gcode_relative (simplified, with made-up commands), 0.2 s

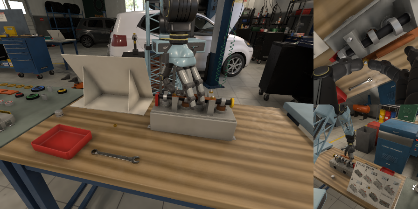R 714 -145 162, 1 0 -100, 85 52 1, 8, tips 0 -17 158, 30 95 176, 0 14 160, -30 102 173. Base. Camera 1221 -312 394, -87 16 -47, 18 98 0

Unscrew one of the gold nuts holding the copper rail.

G91 G1 X0.0 Y0.0 Z0.0 A0.0 B0.0 C-18.5 S13.2
M100 (thumb) 0.0 -0.9 0.0
M100 (index) 0.0 7.4 -4.1
M100 (middle) 0.0 2.9 0.1
M100 (ring) 0.0 6.8 -3.9
